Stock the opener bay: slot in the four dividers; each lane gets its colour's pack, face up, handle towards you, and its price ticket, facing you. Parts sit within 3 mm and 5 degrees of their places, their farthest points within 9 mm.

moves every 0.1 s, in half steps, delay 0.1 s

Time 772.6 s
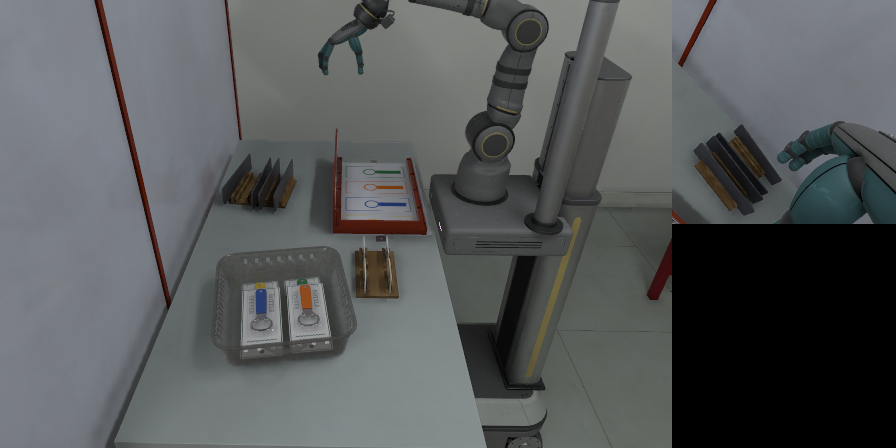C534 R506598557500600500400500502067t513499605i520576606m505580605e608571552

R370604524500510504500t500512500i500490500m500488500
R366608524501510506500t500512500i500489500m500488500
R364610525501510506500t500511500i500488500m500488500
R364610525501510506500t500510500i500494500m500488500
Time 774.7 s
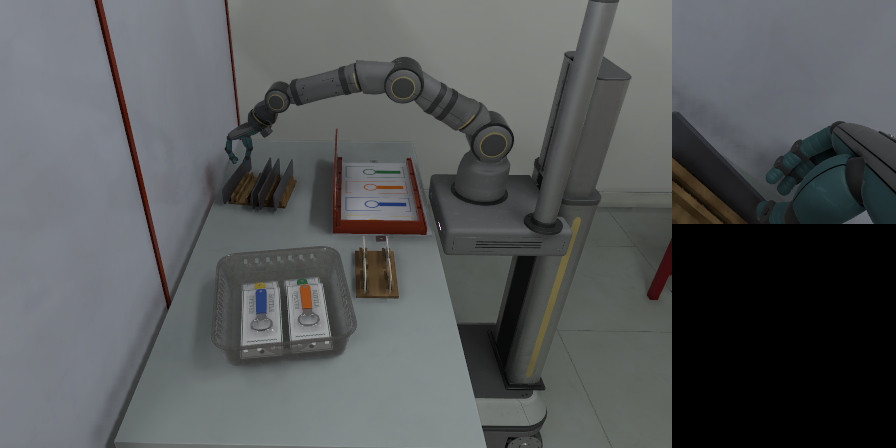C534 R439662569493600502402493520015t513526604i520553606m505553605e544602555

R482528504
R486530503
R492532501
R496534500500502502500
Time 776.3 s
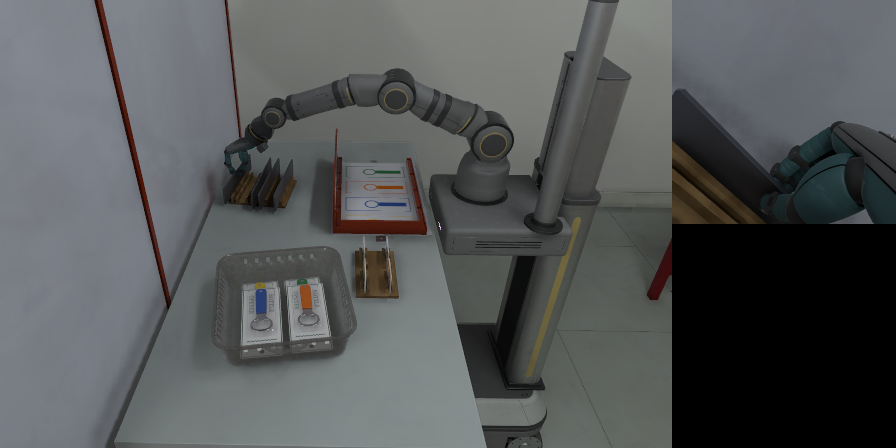C534 R435672570493600502403493521000t513532604i520545606m506545605e540609555

R525406510500488500500
R554388521498474498500
R585388532498458498500
R614402540500446498500
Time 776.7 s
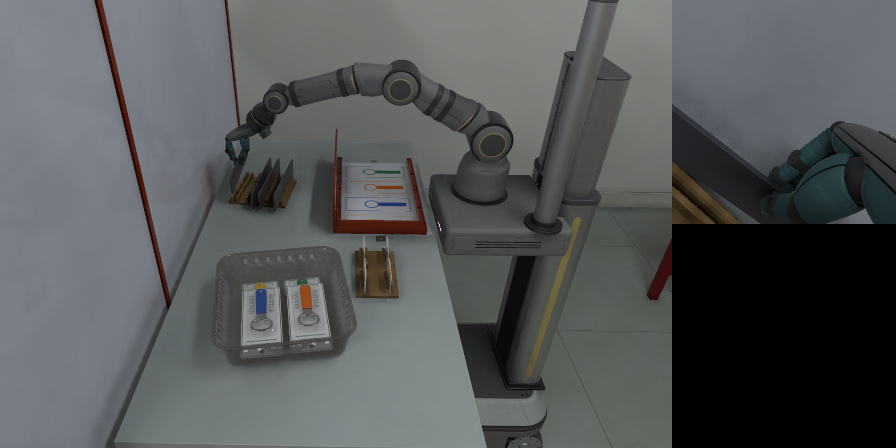C534 R437663570493600502402493518000t512531605i520543606m506545605e544602557

R629422544500436498500
R637440544500432500500
R639454544500430500500
R641464545500430500500
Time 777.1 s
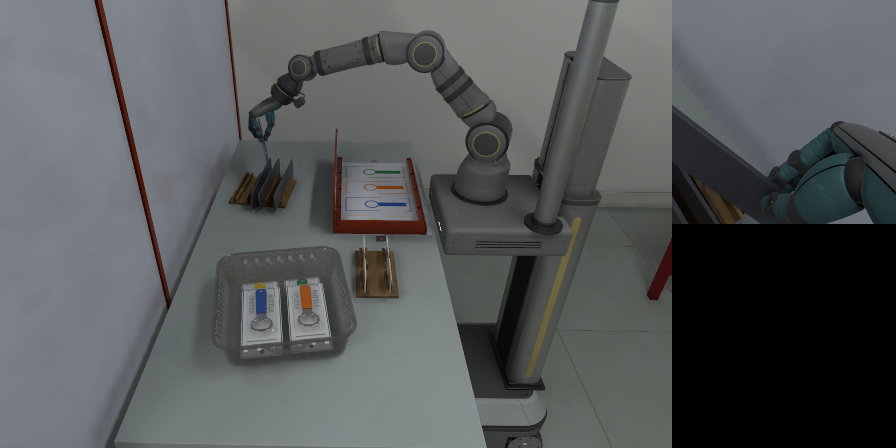C534 R454648576494600499401494491000t512531605i520543606m506545605e560587568

R641470545500430498500
R639474548500430498500
R639476548500430498500
R639478548500430498500
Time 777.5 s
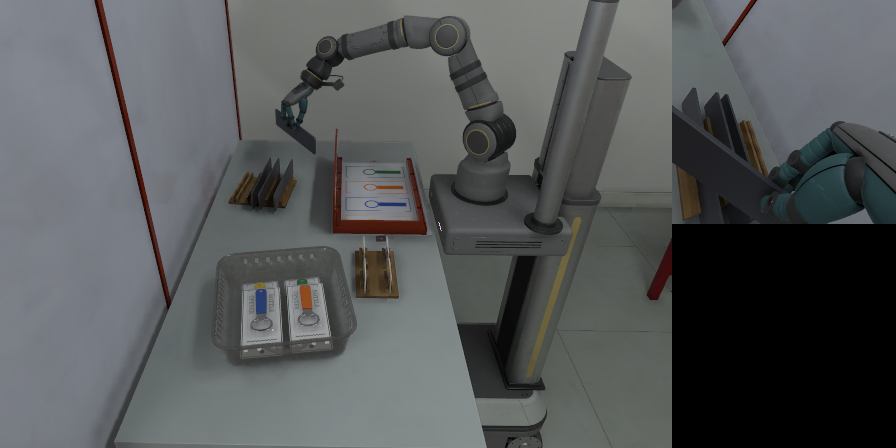C534 R478642584495600498413494451000t512531605i520543606m506545605e574581574

R639478548500430498500
R639478548500432498500
R639478548500432498500t503510497
R639478548500432498500
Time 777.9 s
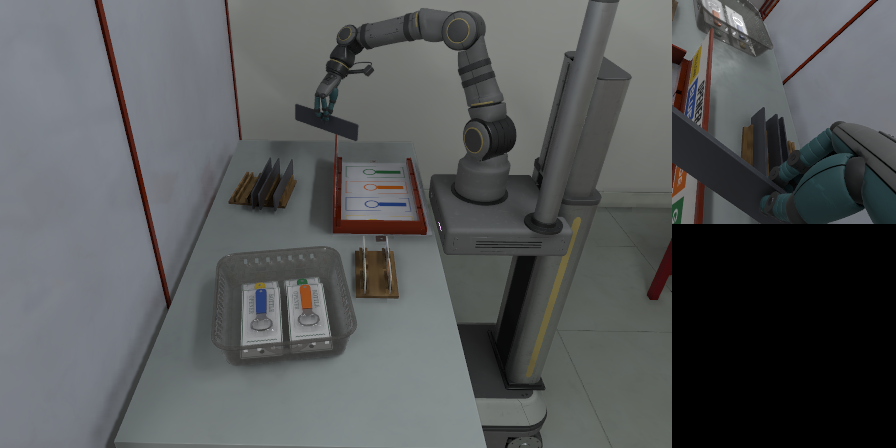C534 R497639590496600497433495426000t512531605i520543606m506545605e582578576

R639478548500430498500
R635490546500432498500
R629510544500434498500
R606546538500444498500
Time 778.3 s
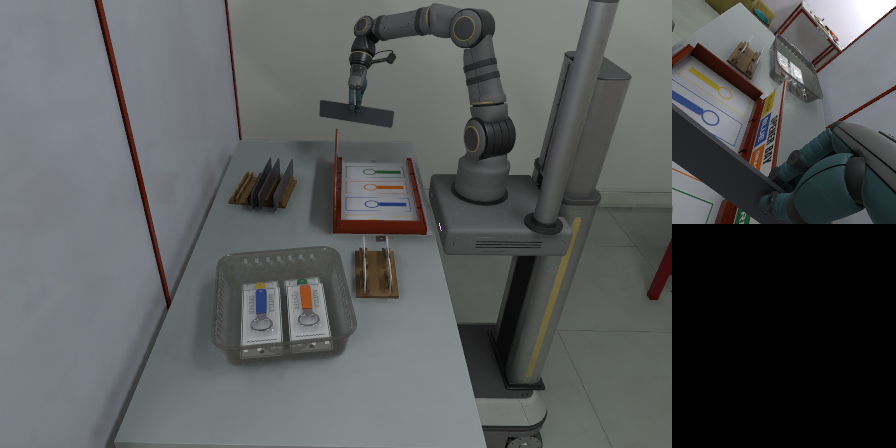C534 R521636598497600496468496405000t513531605i520543606m506545605e586577576

R573586529500458498500
R538616519500474498500
R513628511500484498500
R500620504
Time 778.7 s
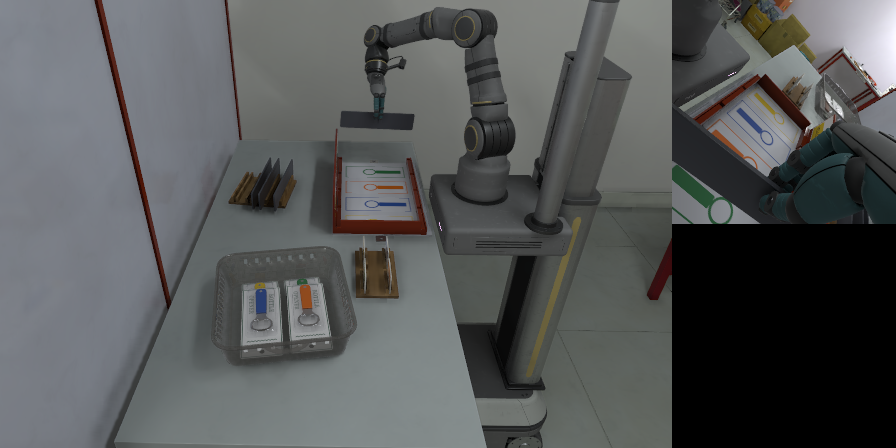C534 R535646603499600496493496400000t513531605i520543606m506545605e588578580

R496600502
R496572500
R496540500
R498518498
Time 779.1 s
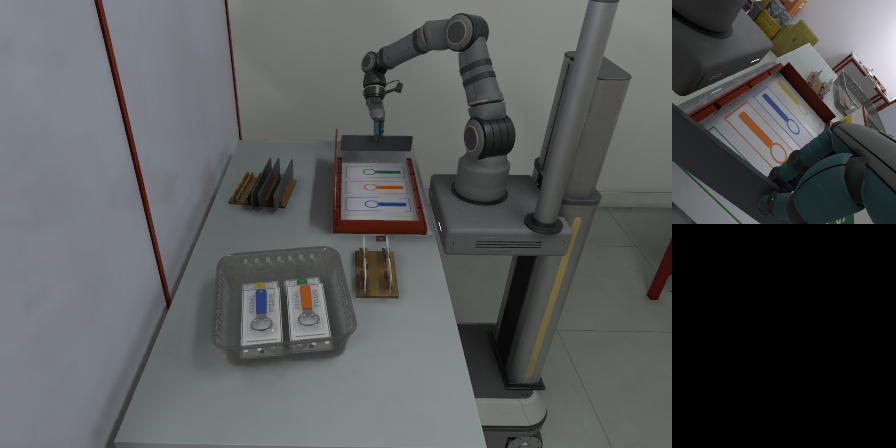C534 R535663604500600495497495400000t513531605i520543606m506545605e585583586

hold
hold
hold
R496502502498508496500
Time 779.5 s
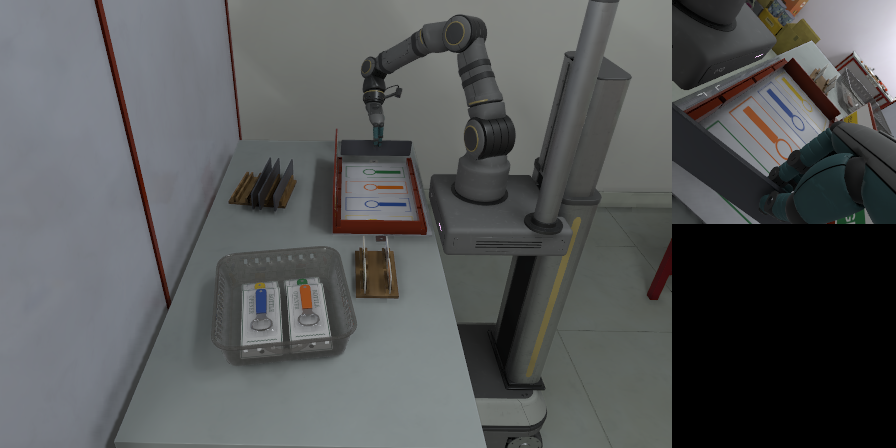C534 R535665604499600496497496400000t513531605i520543606m506545605e584583587

R494504505497516492500
R492508505495518492500
R494512505495516492500
R494516503
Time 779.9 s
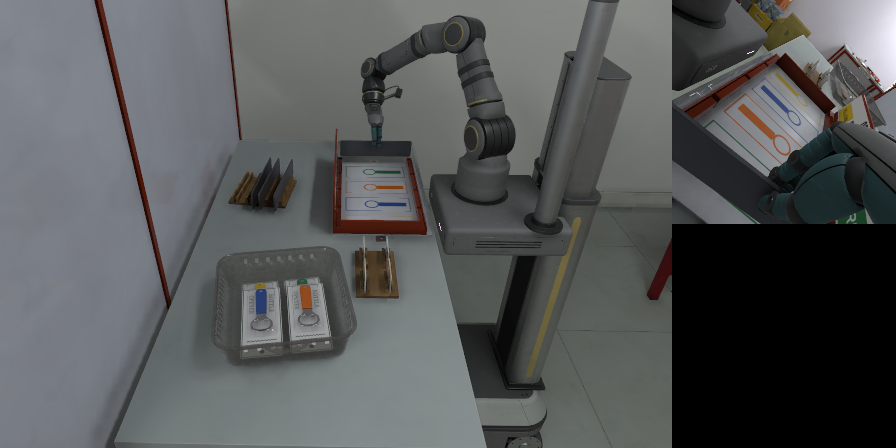C534 R534666604502600494490494401000t513531605i520543606m506545605e584584588

R496520500498506498500
R498526500
R500532500
R500536500
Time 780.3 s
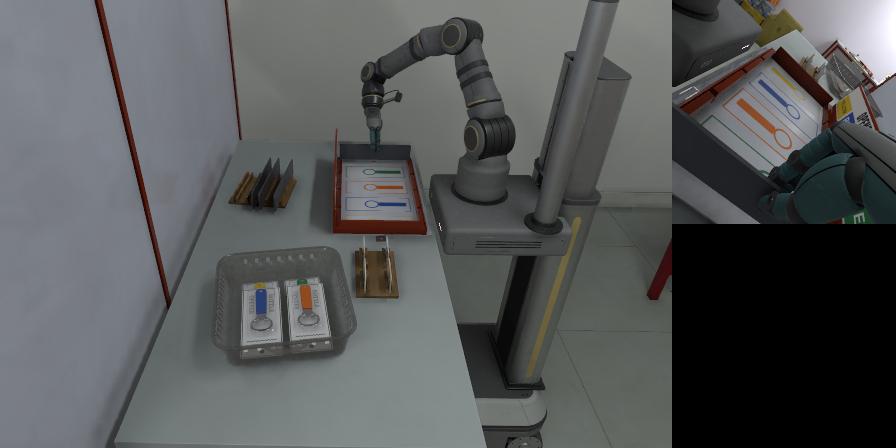C534 R534669604503600493486493401000t513531605i520543606m506545605e583586589

R500538500
R500528500
R500518500
hold
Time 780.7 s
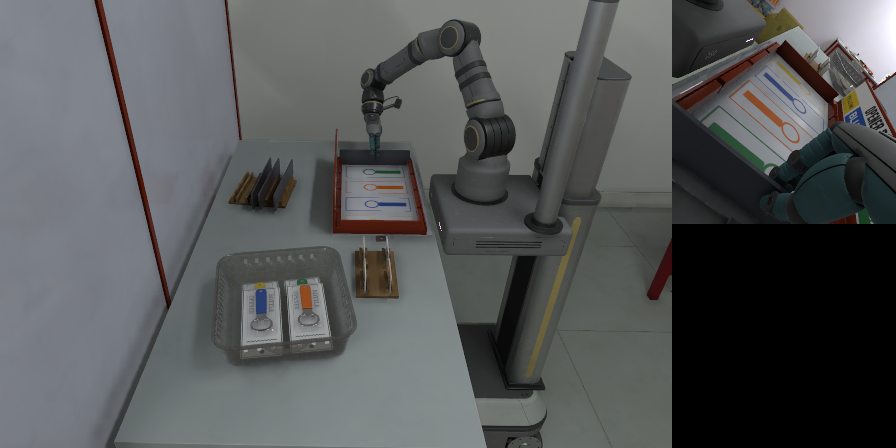C534 R534674604503600492486493401000t513532605i520543606m506545605e582587591

hold
R500506500
hold
R500504500t501505498i499498499m499498499
R500502500t500501500i500501500m500499500
R500500500t500499500m500501500
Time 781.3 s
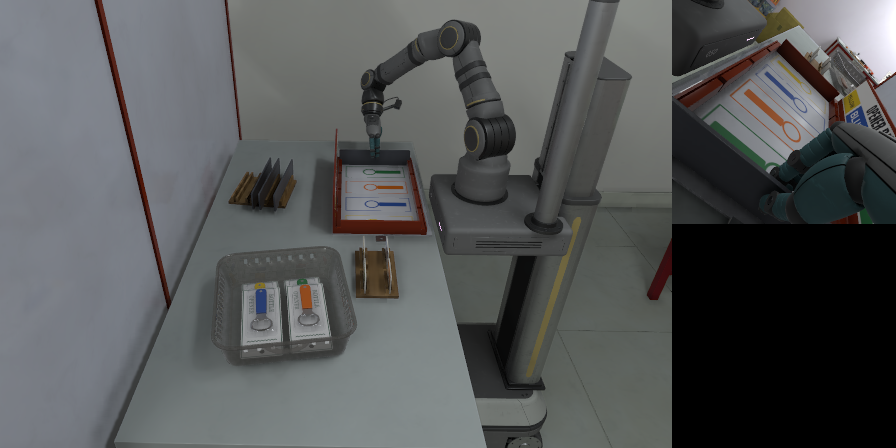C534 R534675604503600492486493401000t513532605i520543606m506545605e582588591

R500496500t500499500i500502501m500502500
R500484502t500498500i501506502m500503500
R500466502t500498500m500503500
R494438499500502498500t500494500i500511500m500506500
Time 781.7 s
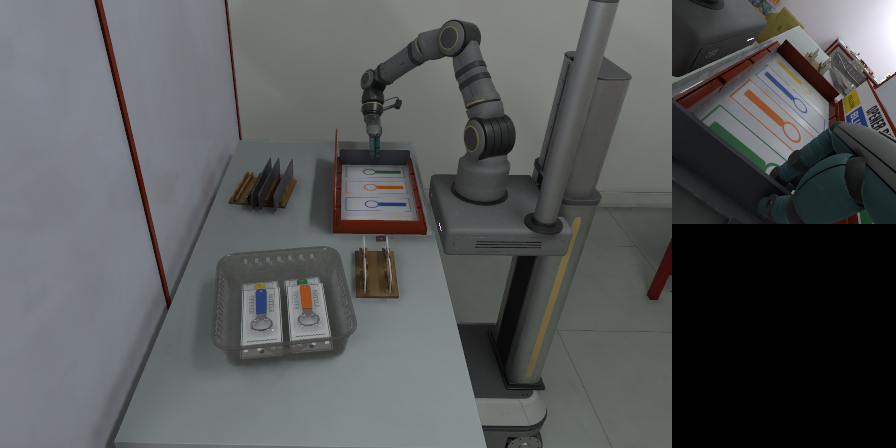C534 R534674604503600493486493401004t513529605i520545606m506547605e582587591

R487408493500508498500t500497500i499507499
R464392481500520498500t500501499i500504499m500501500
R432390464500538496500i500498499
R401406447497556494500
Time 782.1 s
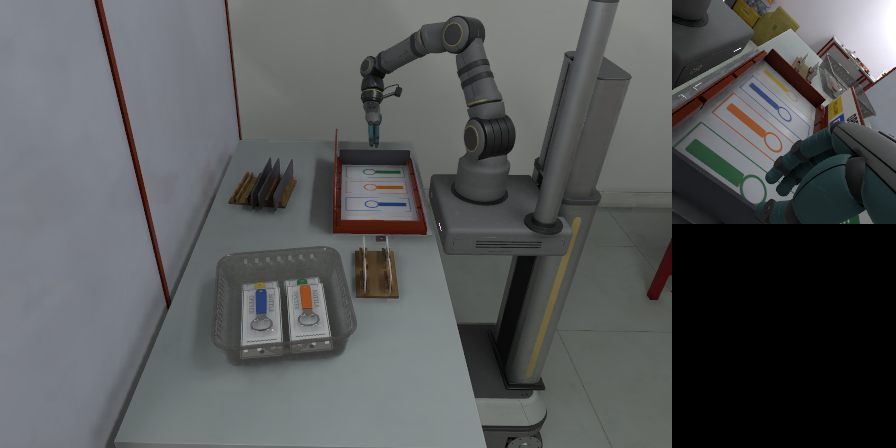C534 R532662604504600493482493402014t513526605i520553606m506552605e584583587

R378432435497570492500
R365460430495578494500t500501500
R361482426493582495500
R359498427493584495500
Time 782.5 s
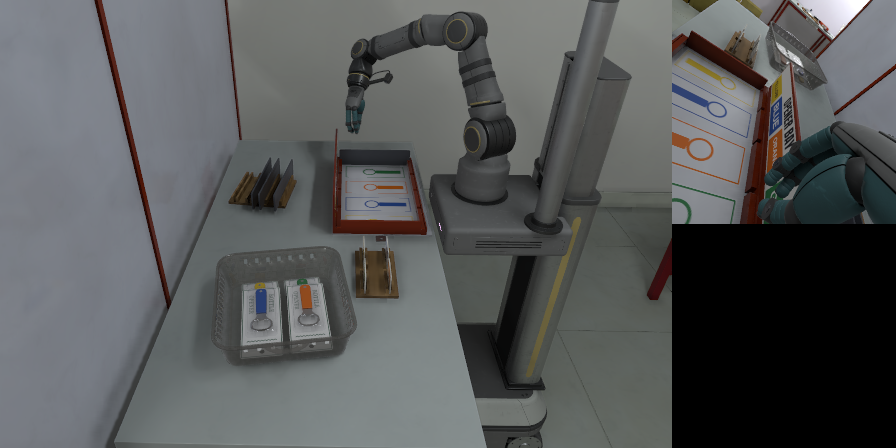C534 R516650595505599491452494413010t513528604i520550606m506550605e583580580

R357508427494584497500
R357514427494584497500
R359518425494584499500
R361522426492582499500
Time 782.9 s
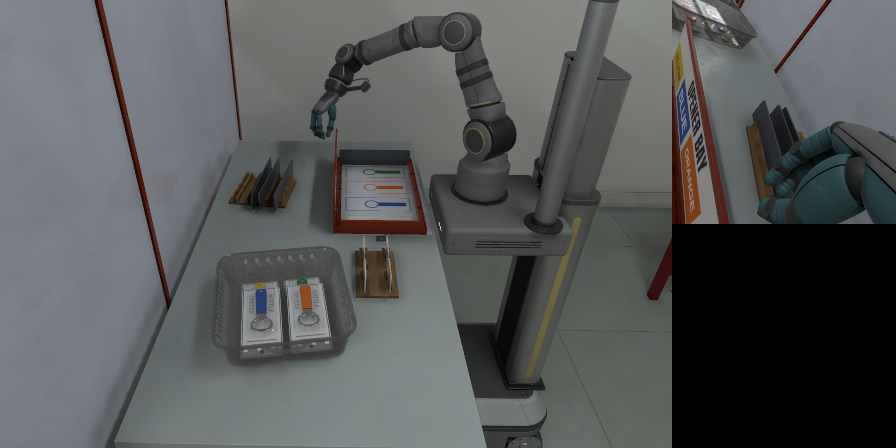C534 R494650583503599486418494442009t513528604i520550606m506550605e578579576

R361526426492582499500
R367530430492578501500
R376534435494574503500
R394538443496562502500
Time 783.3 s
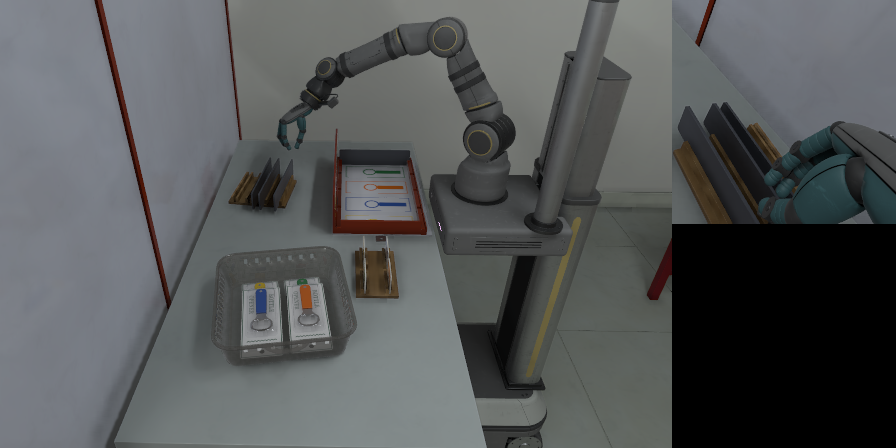C534 R472654572498598481402494483009t513529604i520550606m506550605e569582570

R422540459498546502500
R451536472498528502500
R475524488500514502500
hold
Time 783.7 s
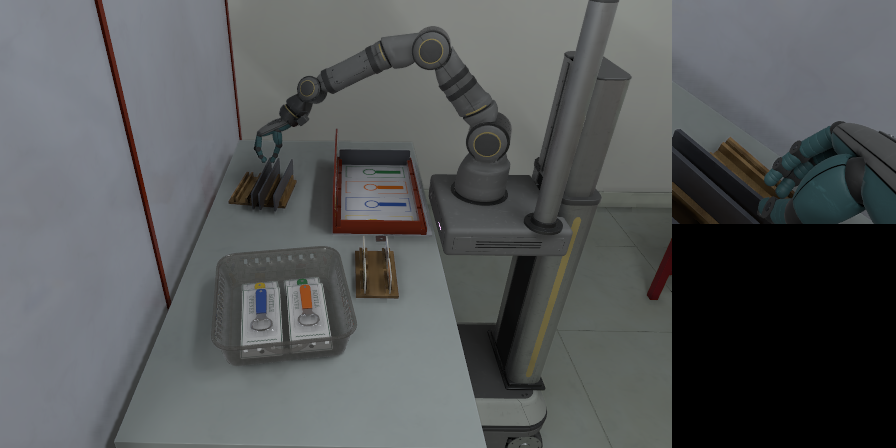C534 R458659564492598480401494511009t513529604i520550606m506550605e560586563

hold
hold
hold
hold
R494510501
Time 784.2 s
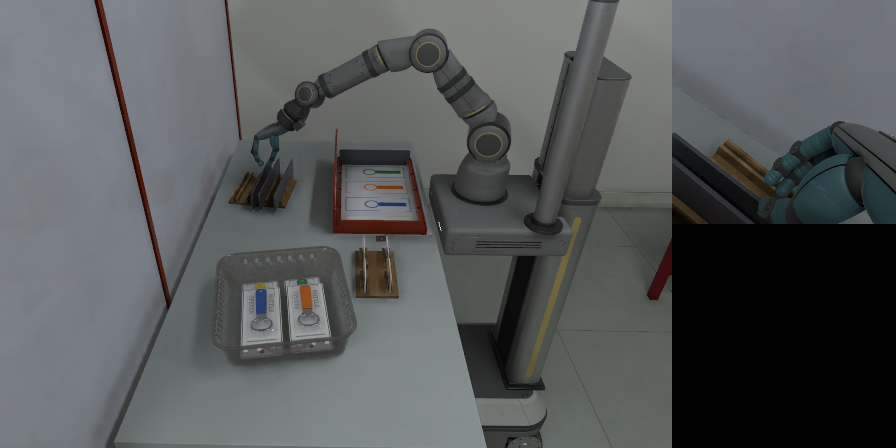C534 R456661564491598481401493514009t513529604i520550606m506550605e558586562

R488520501500502500500
R482528502
R482530502
R486532501
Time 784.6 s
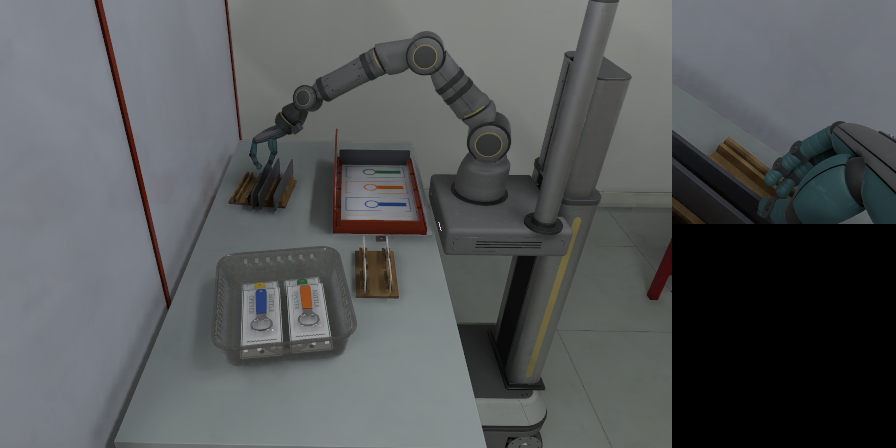C534 R455664564491598481401493514009t513529604i520550606m506550605e557588562

R492532501
R496534500
R500532502t500502500i500497500m500497500
R500526502t500504500i500494500m500495500
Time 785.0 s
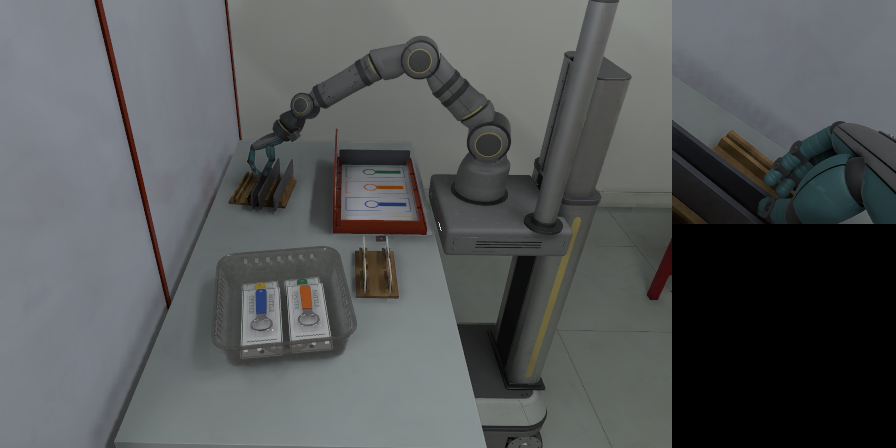C534 R453669564490598481401493515009t513529604i520550606m506550605e554591563

R500516500m500495500
Rt500504501i500494500m500494500
Rt500501499i499498499m499499499
Rt500505498i499497498m499498498
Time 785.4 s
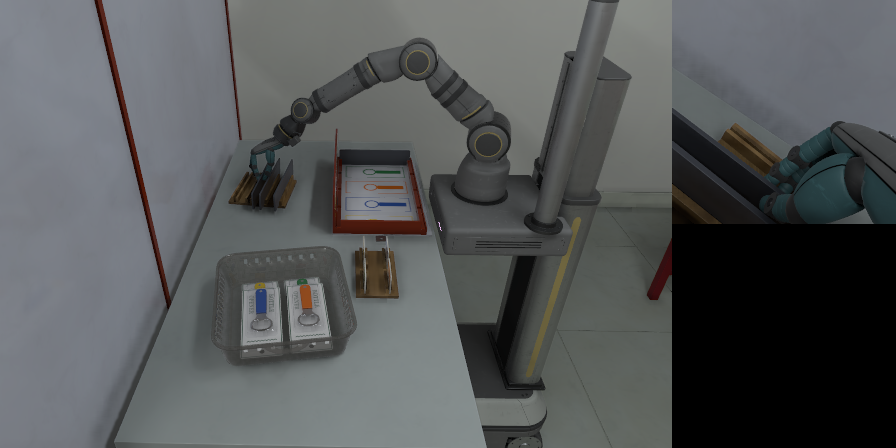C534 R453672564490598481401493515002t513531605i521545606m506545606e553592563

Rt501509496i499497498m499498498
hold
R500500502i499496499m500497499
Rt501507498
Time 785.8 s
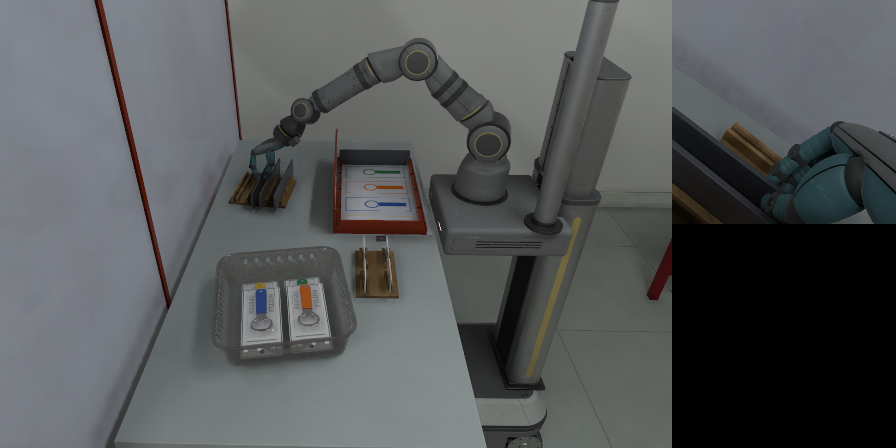C534 R453672564490598481401493515000t513532604i520545605m505545605e553592563

hold
R500500502
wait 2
R500480502
R502454502
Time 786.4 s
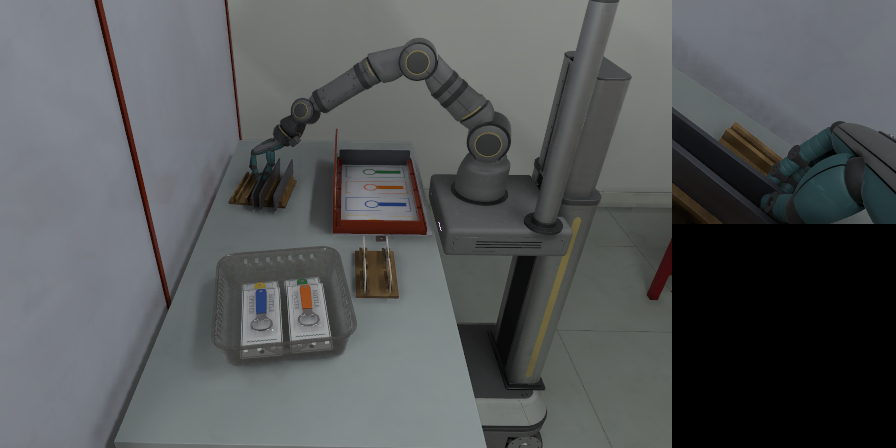C534 R453672564490598481401493515000t513532604i520545606m505545605e553592564

R504412502500498500500
R508378503500496500500
R525354506500486500500
R543350510500476500500
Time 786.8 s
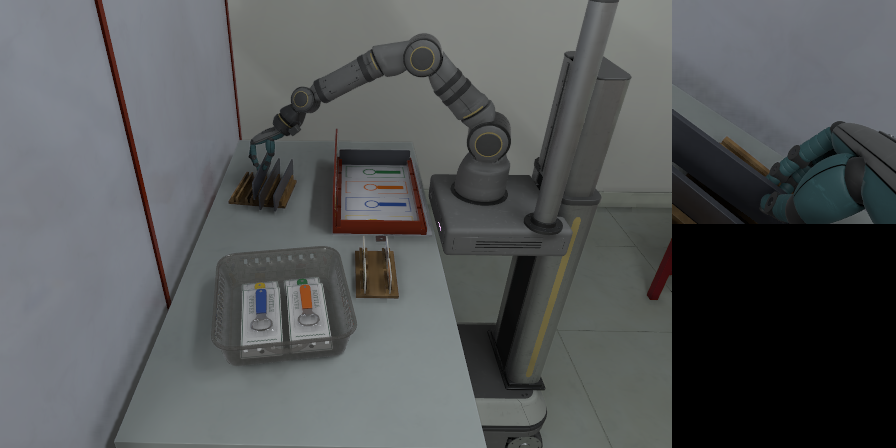C534 R454662564490598481401493514000t513532604i520545606m505545605e556588562

R572378516500458500500
R594418521500446500500
R611454526500436498500
R619474525500432498500
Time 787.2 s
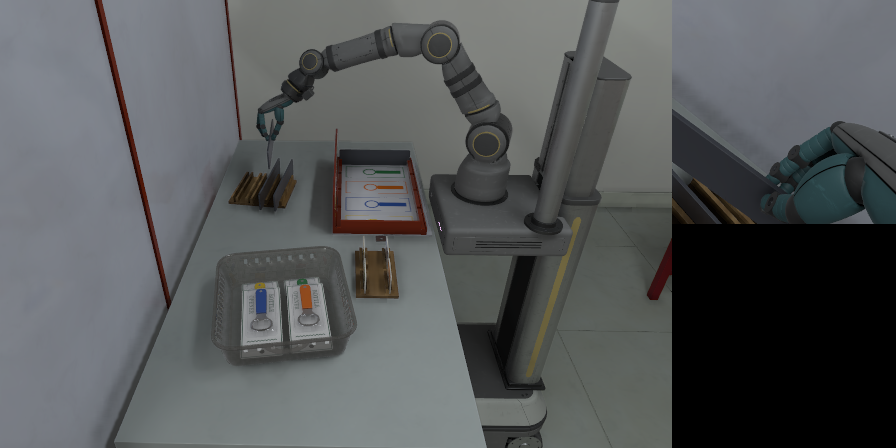C534 R463642566494598480400493497000t513532604i520545606m505545605e566581564

R621484525500430498500
R621486525500428500500
R621488525498428500500
R621488525498428498500
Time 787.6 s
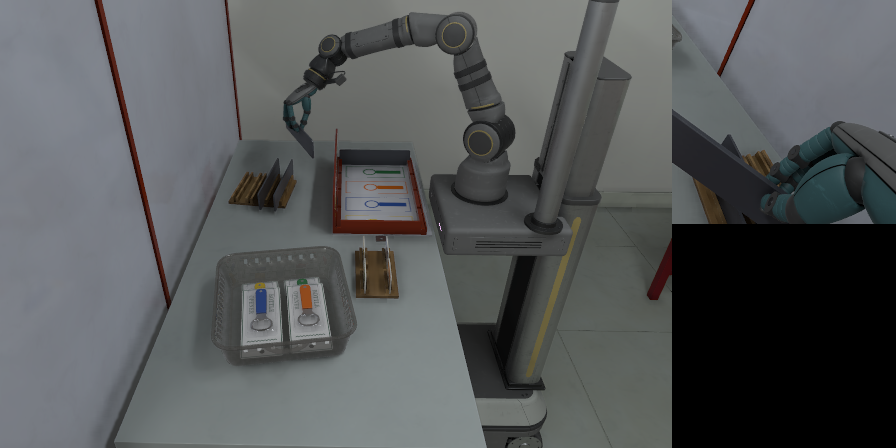C534 R481638570502598480408494461000t513532604i520545606m505545605e576577567

R621488525498430498500
R621488525500430498500
R621488525500430498500
R621488525500428498500
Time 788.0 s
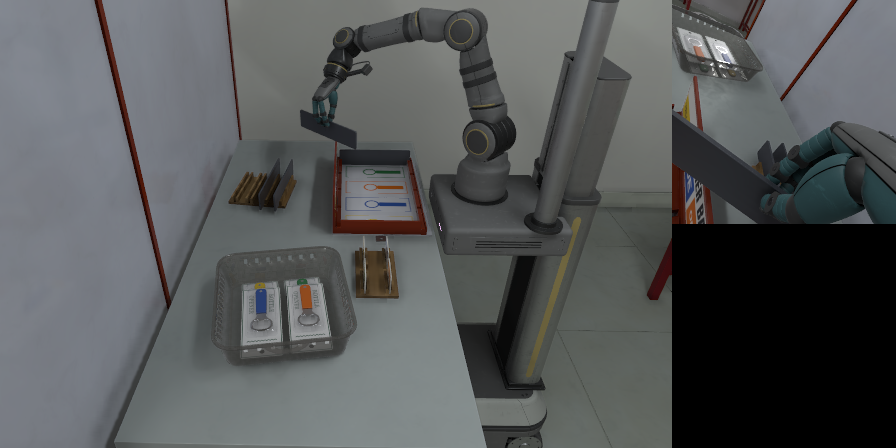C534 R500636574509598482429494430000t513532604i520545606m505545605e581576568

R621490525500428498500
R621492525500430498500
R617510525500432498500
R606534522500436498500
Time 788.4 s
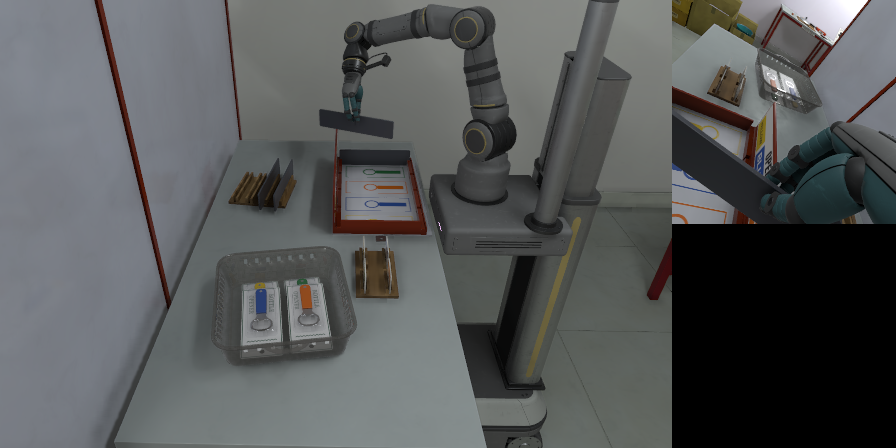C534 R519634578515598487459494409000t513532604i520545606m505545605e584575567

R580572519500446498500
R551606513500460498500
R525626508500476498500
R507630505500486498500
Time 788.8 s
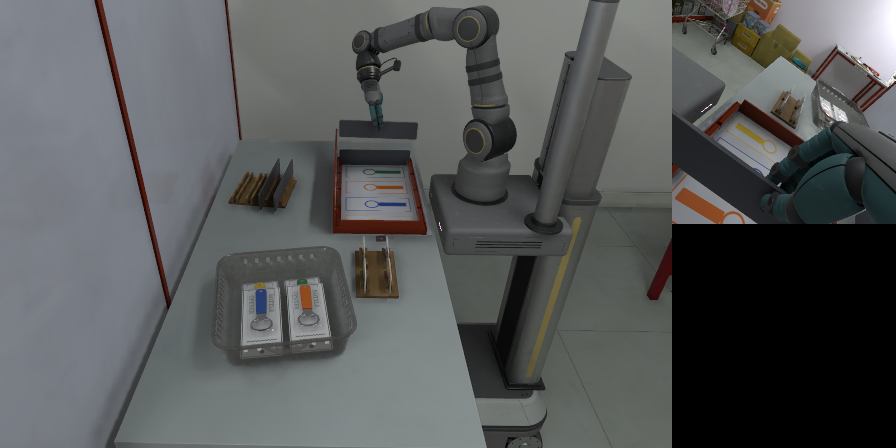C534 R534643581519598493489495401000t513532604i520545606m505545605e585574568

R498614502
R494590501
R494556501
R496528500
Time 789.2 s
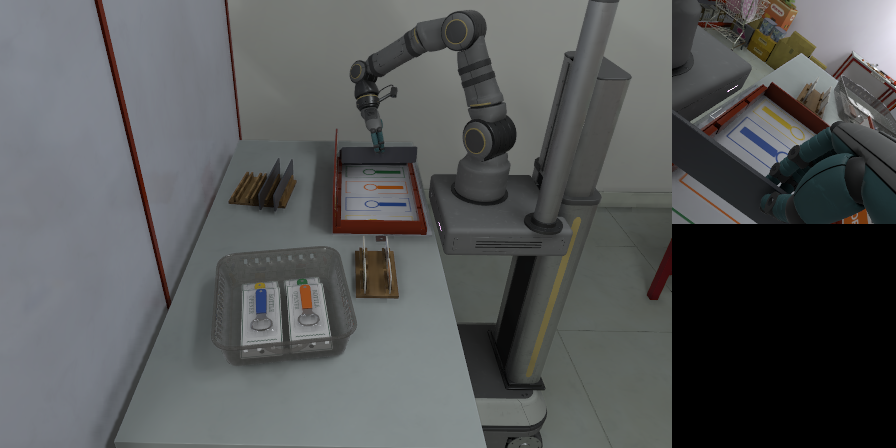C534 R535661582520598493495494400000t513532604i520545606m505545605e580578575

R498510500
hold
hold
hold
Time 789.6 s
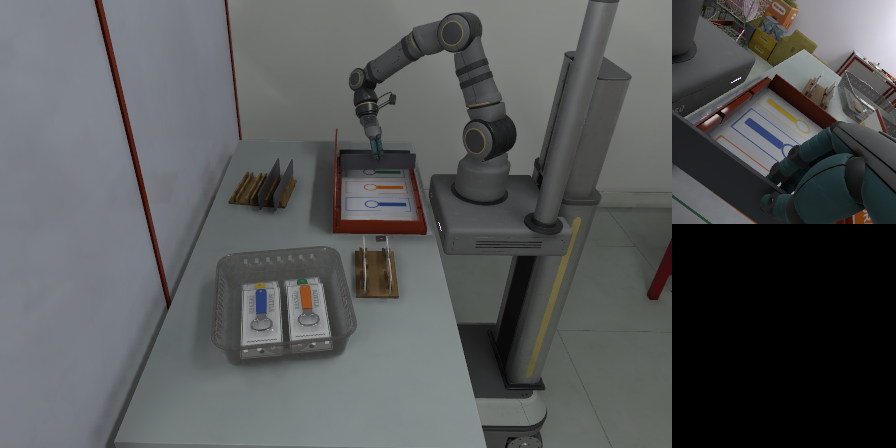C534 R534665582520598494495495400000t513532604i520545606m505545605e579579576

hold
hold
R498498500
hold
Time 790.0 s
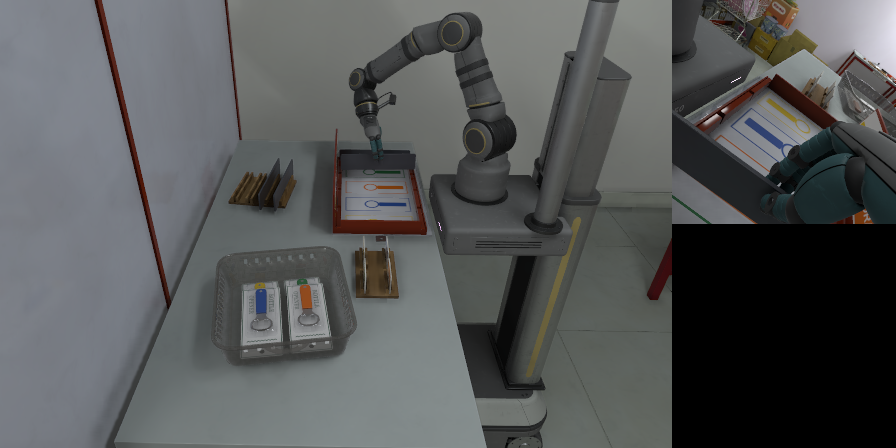C534 R534665582520598494495495400000t513532604i520545606m505545605e579579576

hold
hold
hold
R498502500496502502500
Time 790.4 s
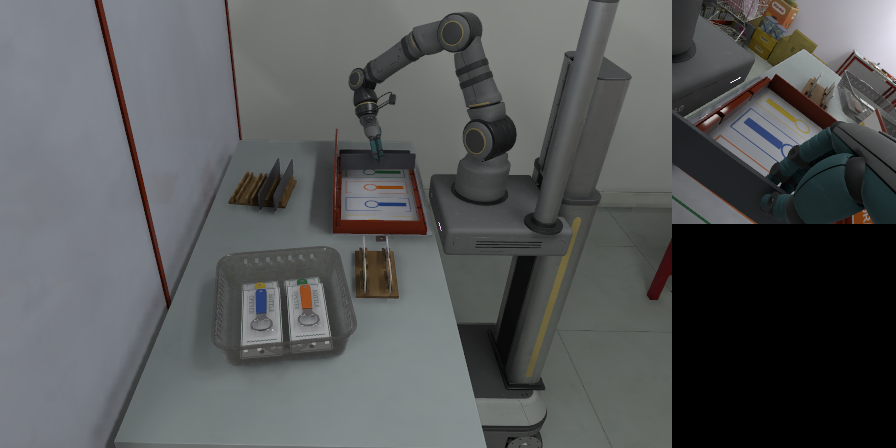C534 R534665581520598494495495400000t513532604i520545606m505545605e579579576

R496506500494504503500
R496508500492504503500
R496512502494504503500
R498516500
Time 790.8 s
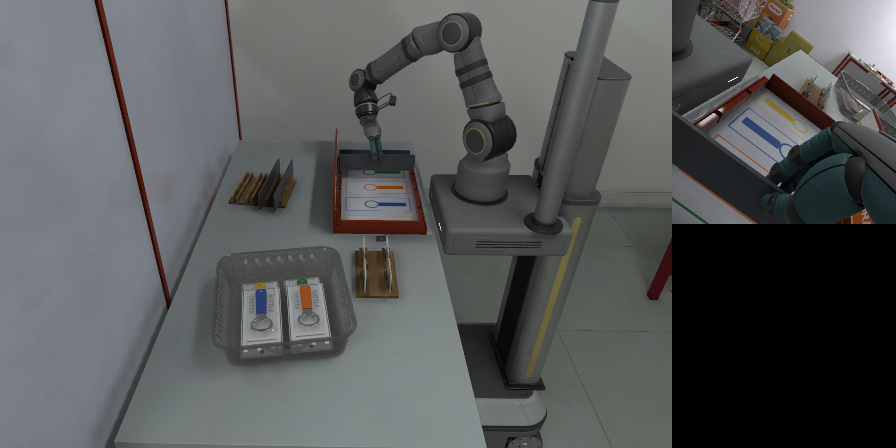C534 R534666581519598491493492401000t513532604i520545606m505545605e578580577

R498520500
R500526500
R500532500
R500536500
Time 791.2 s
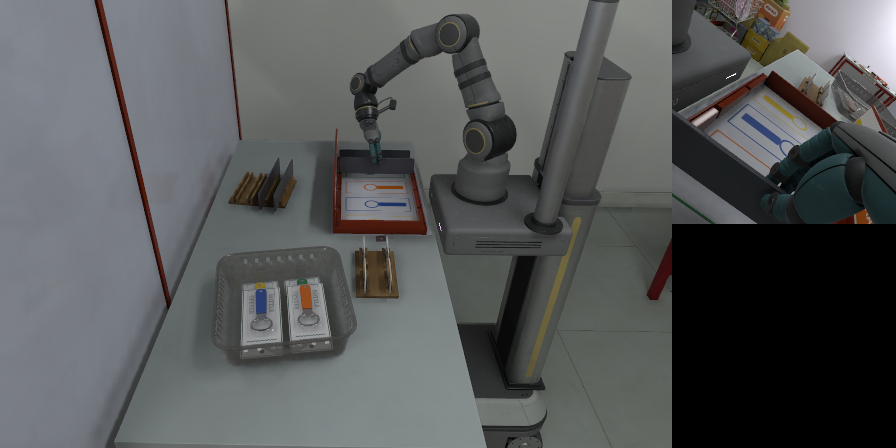C534 R533669581518598489492491401000t513532604i520545606m505545605e578581578

R500536500
R500528500
R500518500
hold
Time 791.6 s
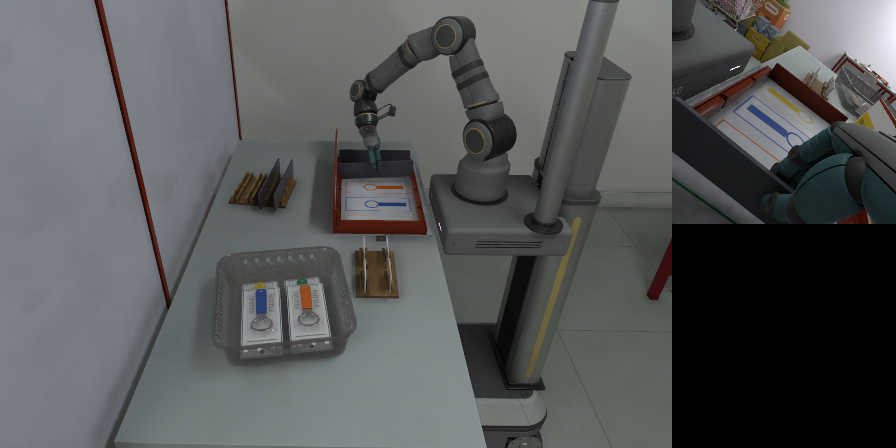C534 R533674581518598489492491401000t513532604i520545606m505545605e576583580

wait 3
Rt500513495i498493497m500495497
R500504500t501519491i497489495m499491495
R500510500t502520491
R500516500m499491496
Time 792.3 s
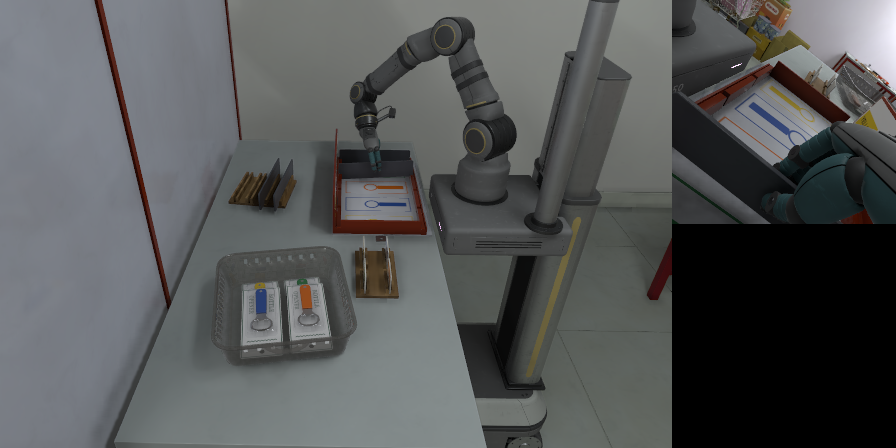C534 R533675581518598489492491401000t512533604i520544605m506545605e576583581

R500518500
R500516500
R500512500
hold
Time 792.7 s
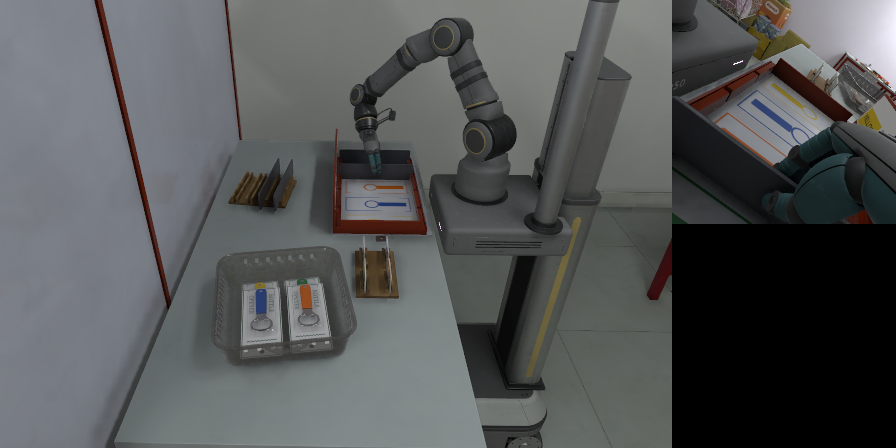C534 R533676581518598489492491401000t512533604i520544605m506545605e575584582

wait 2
R498508500t501510497i499494498m499495498
R498504500t500499500i500499500m500499500
R500500500i500501500m500501500
R500490500t500499500i500502500m500502500
R500472500t500499500i500502500m500502500
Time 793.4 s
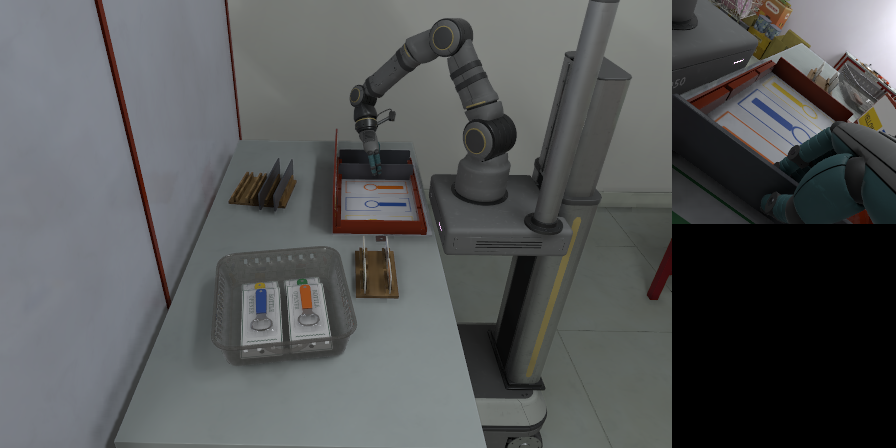C534 R533677581518598489492491401001t512531604i520545606m506546605e575584582

R500454500t500498500i500503500m500503500
R496430498500502500500t500494500i499506500m500505500
R488410497500508500500t500497500i500503500m500503500
R463398491500524500500t500496501i500504500m500504500
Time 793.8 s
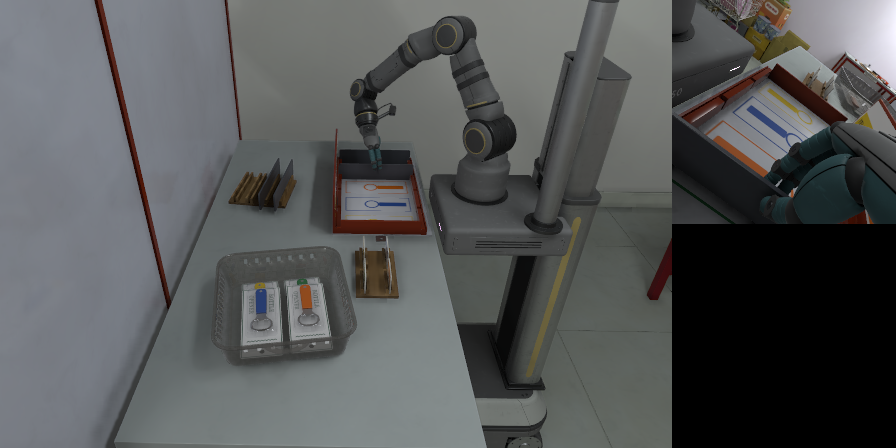C534 R533673582518598490492491401005t512530604i520548606m506548605e577582579

R436396486500542500500
R412412478500560498500
R395432473500570498500
R389454470498576498500
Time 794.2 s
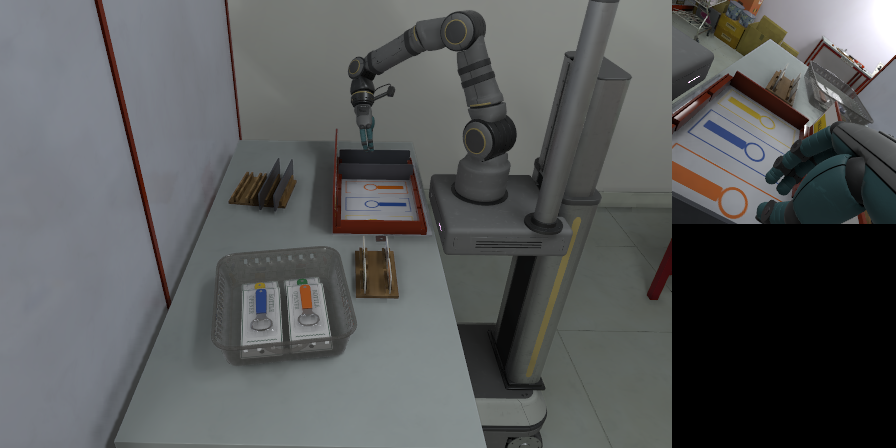C534 R526656580516598487475491404015t512525605i520552606m506553605e580578574

R385468470498578500500
R383480471500580500500
R383488471500580500500
R383494471500580500500
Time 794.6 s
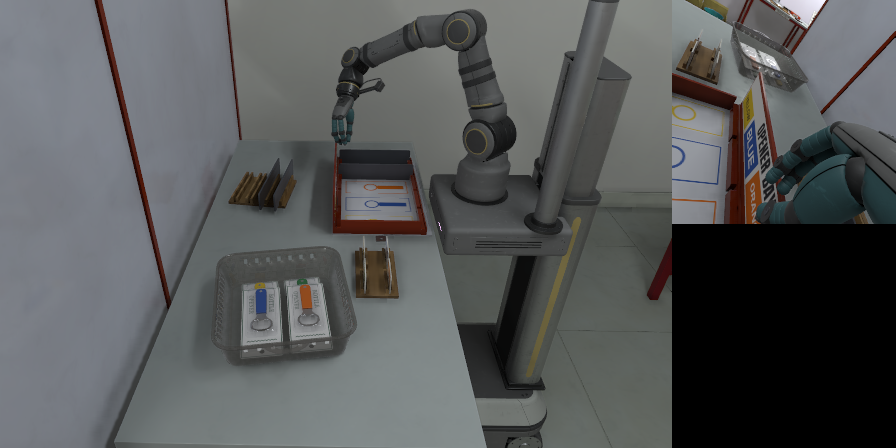C534 R508649575510598481438492422015t512525605i520553606m506553605e580577570

R383498471500580500500
R383504471500580500500
R383508471500580500500
R385516468500580500500
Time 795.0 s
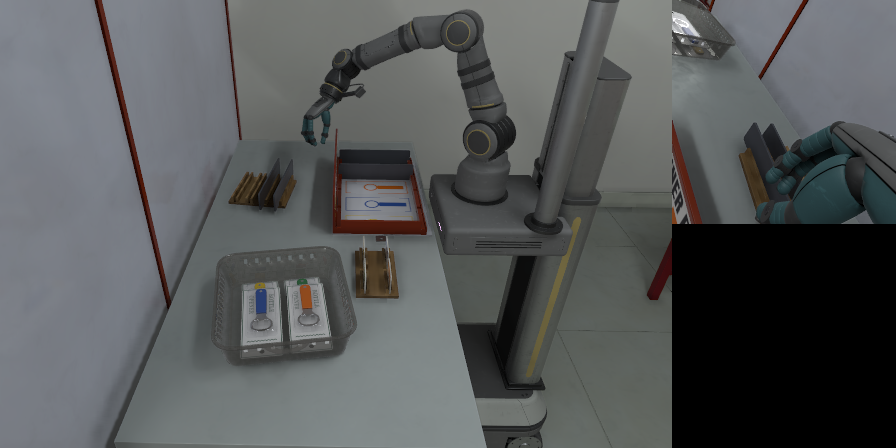C534 R490648570503598479411493454015t512525605i520553606m506553605e578577568

R385524468502580500500
R391540472502576502500
R401552473502566502500
R428560480500548504500
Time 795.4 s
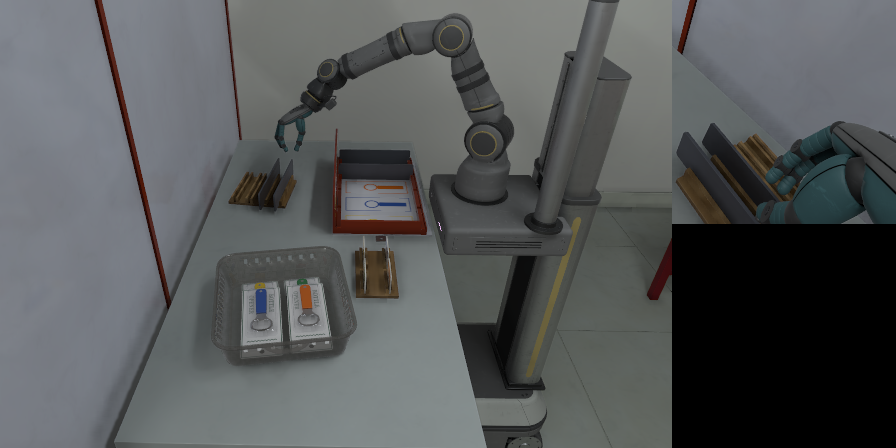C534 R472652565495598479400494495015t512525605i520553606m506553605e571579564

R453558486500530502500
R477544494
hold
hold
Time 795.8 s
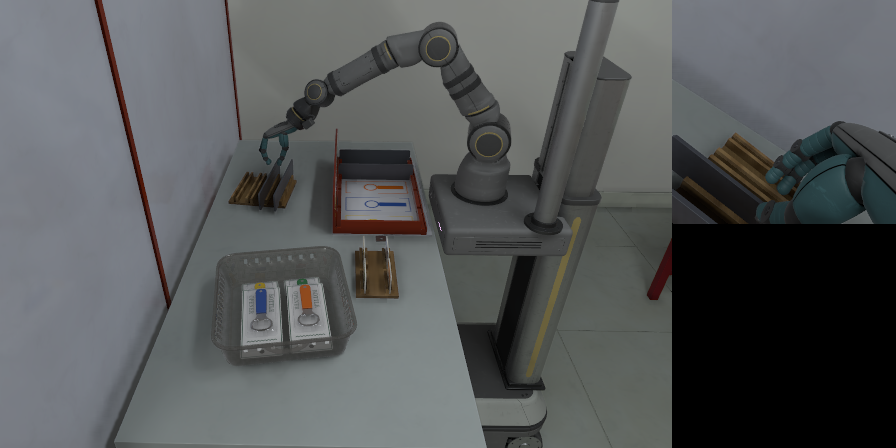C534 R462660562490598481402493516015t512525605i520553606m506553605e563583560

hold
hold
hold
R494508503
R486518503
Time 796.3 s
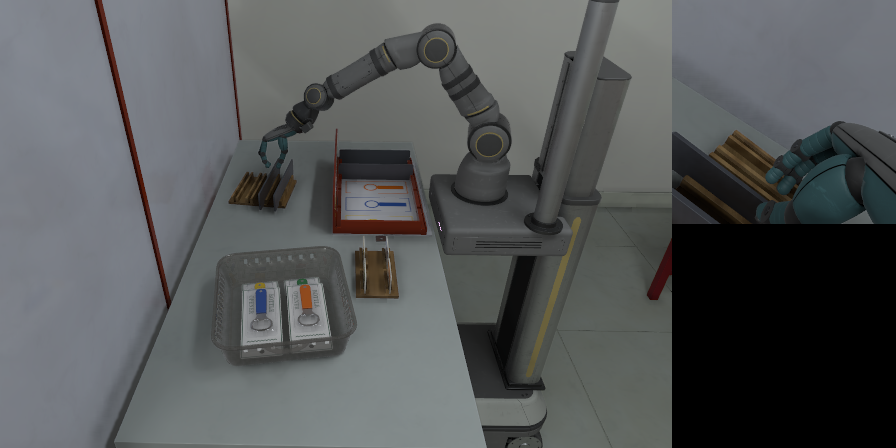C534 R462662562490598481402493517015t512525605i520553606m506553605e562583559

R480526504
R480530504
R486532503
R492534503
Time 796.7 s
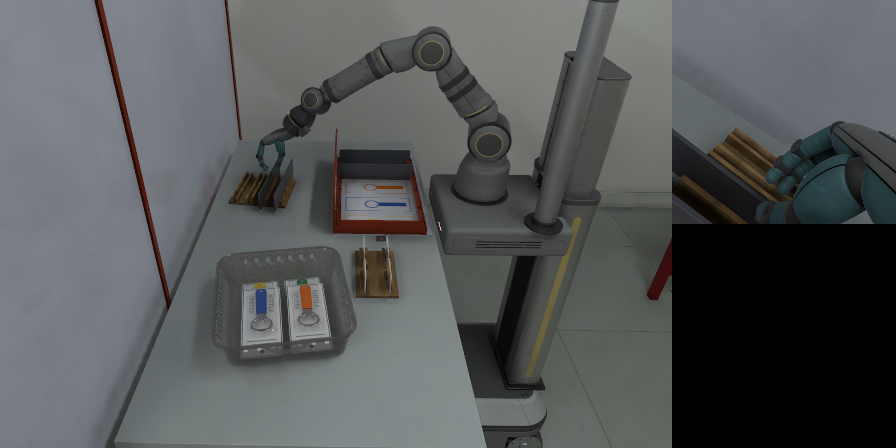C534 R460665563490598481402493517015t512525605i520553606m506553605e559585560

R496534502
R498534500t501505500i500496500m500497500
R500526500t501507500i500494500m500495500
Rt501507500i500494500m500495500
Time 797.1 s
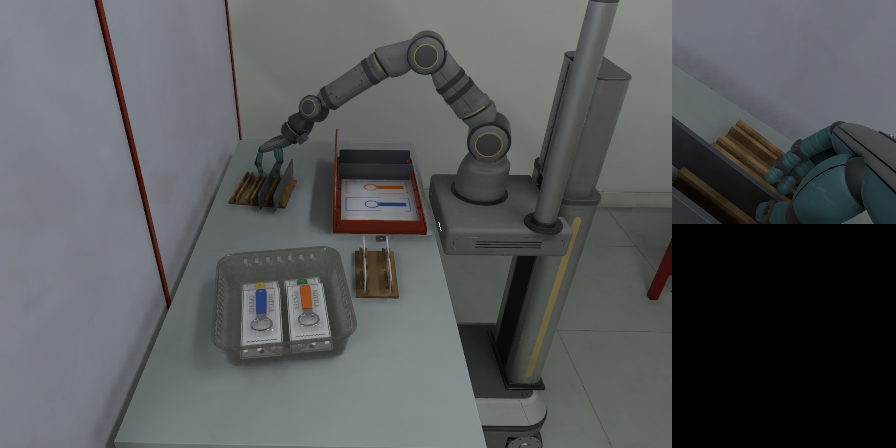C534 R459670563490598481402493517014t512526605i520552606m506553605e557588562

Rt500507500i500493500m499494500
R500502500t500506500i500494500m499494500
Rt500502499i499497499m500494500
Rt500506498i499495498m500499499
